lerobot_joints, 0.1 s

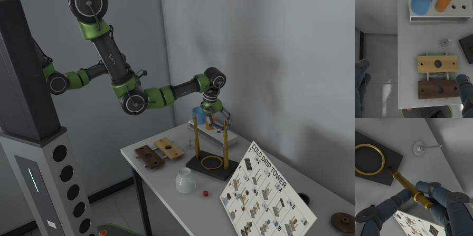R joints 42 7 90 6 -111 25, 414 -539 974, 17 -39 -90, 37 -82 43, 6, tips 0 -12 145, 12 12 146, -12 9 146. L joints -20 10 85 49 -88 67, 523 -57 998, 28 -29 -91, -59 -80 7, 126, tips 0 75 145, 12 -74 147, -12 -74 147. Torso joints 825. Base. Camera -689 -975 1690, 75 45 -48, 47 -88 -10
{"right_j1.pos": 41.9, "right_j2.pos": 7.4, "right_j3.pos": 90.1, "right_j4.pos": 5.9, "right_j5.pos": -110.8, "right_j6.pos": 25.2, "right_grip.pos": 4, "right_thumb_x.pos": 0.0, "right_thumb_y.pos": -12.4, "right_thumb_z.pos": 145.0, "right_index_x.pos": 11.5, "right_index_y.pos": 11.5, "right_index_z.pos": 146.3, "right_middle_x.pos": -11.5, "right_middle_y.pos": 9.2, "right_middle_z.pos": 146.3, "left_j1.pos": -20.2, "left_j2.pos": 10.1, "left_j3.pos": 85.1, "left_j4.pos": 48.5, "left_j5.pos": -87.5, "left_j6.pos": 67.0, "left_grip.pos": 100, "left_thumb_x.pos": 0.0, "left_thumb_y.pos": 75.2, "left_thumb_z.pos": 145.4, "left_index_x.pos": 11.5, "left_index_y.pos": -74.1, "left_index_z.pos": 146.5, "left_middle_x.pos": -11.5, "left_middle_y.pos": -74.1, "left_middle_z.pos": 146.5, "t1.pos": 825.1, "forward.pos": 0.0, "left.pos": 0.0, "turn_left.pos": 0.0}

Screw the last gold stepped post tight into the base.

{"right_j1.pos": 39.8, "right_j2.pos": 9.8, "right_j3.pos": 87.2, "right_j4.pos": 13.6, "right_j5.pos": -103.3, "right_j6.pos": 65.1, "right_grip.pos": 0, "right_thumb_x.pos": 0.0, "right_thumb_y.pos": -0.3, "right_thumb_z.pos": 140.0, "right_index_x.pos": 11.5, "right_index_y.pos": 2.8, "right_index_z.pos": 142.8, "right_middle_x.pos": -11.5, "right_middle_y.pos": 2.0, "right_middle_z.pos": 143.3, "left_j1.pos": -20.2, "left_j2.pos": 10.2, "left_j3.pos": 85.0, "left_j4.pos": 48.5, "left_j5.pos": -87.5, "left_j6.pos": 67.0, "left_grip.pos": 100, "left_thumb_x.pos": 0.0, "left_thumb_y.pos": 75.2, "left_thumb_z.pos": 145.4, "left_index_x.pos": 11.5, "left_index_y.pos": -74.1, "left_index_z.pos": 146.5, "left_middle_x.pos": -11.5, "left_middle_y.pos": -74.1, "left_middle_z.pos": 146.5, "t1.pos": 825.2, "forward.pos": -0.1, "left.pos": 0.0, "turn_left.pos": 0.0}
